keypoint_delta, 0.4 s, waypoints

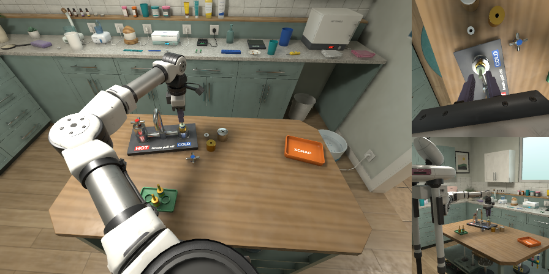R -102 480 586, 1 100 1, 8 1 -100, 26. Base. Head -4 46. Camera 1460, 0 72 70, 100 0 0

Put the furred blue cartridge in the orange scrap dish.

R501526500499500500499500500 B500500500
